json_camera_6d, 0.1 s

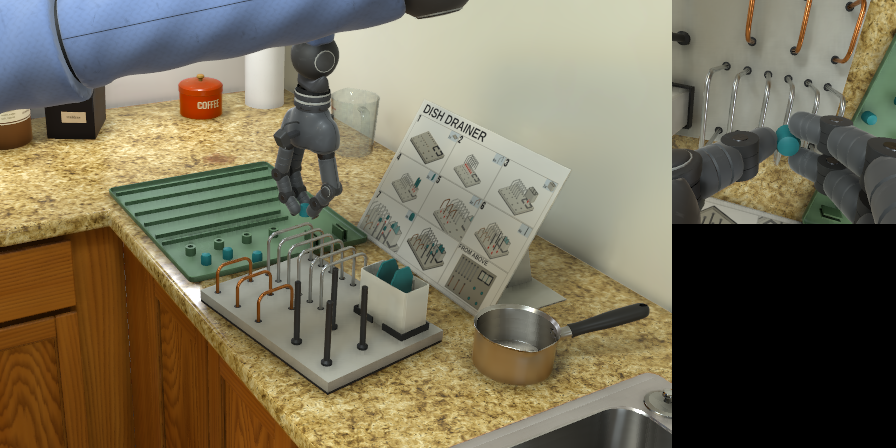R -51 -35 1607, -7 89 45, -75 -34 57, 7, tips 0 -16 176, 15 13 178, -15 15 178. Base. Camera 839, 4 -90 -43
{"arm": {"position": [-0.051, -0.035, 1.607], "rotation": [-0.660, 0.302, -0.688, -0.749, -0.344, 0.567], "gripper": 0.007, "thumb": [0.000, -0.016, 0.176], "index": [0.015, 0.013, 0.178], "middle": [-0.015, 0.015, 0.178]}, "base": [0.000, 0.000, 0.000]}

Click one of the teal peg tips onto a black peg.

{"arm": {"position": [-0.029, -0.024, 1.560], "rotation": [-0.692, 0.281, -0.665, -0.719, -0.352, 0.599], "gripper": 0.000, "thumb": [0.000, -0.010, 0.174], "index": [0.015, 0.009, 0.176], "middle": [-0.015, 0.009, 0.176]}, "base": [0.000, 0.000, 0.000]}
